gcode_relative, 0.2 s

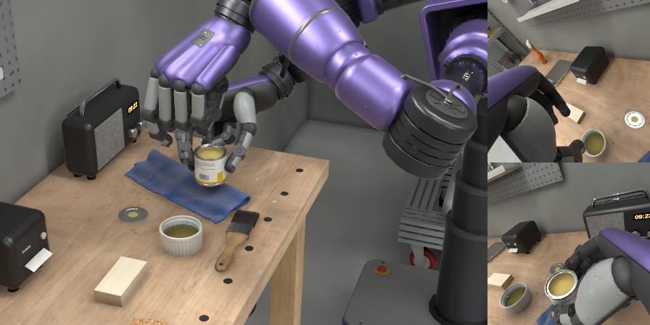R 586 575 98, -8 79 -60, 100 9 -1, 63, tips 26 36 218, 41 124 219, 12 126 219, -18 75 98, -39 73 89. L 569 745 245, 5 0 -100, -48 -87 -2, 37, tips 27 -38 209, 26 -126 210, 11 -76 130, -17 -70 116, -37 -69 105. Camera -31 2022 940, 31 -82 -48, -94 -35 0

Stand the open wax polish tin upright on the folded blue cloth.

T1 G91 G1 X-0.7 Y3.6 Z-20.2 A0.0 B0.0 C0.0 S47.7
T2 G91 G1 X-20.2 Y4.7 Z11.7 A0.0 B0.0 C0.0 S37.1
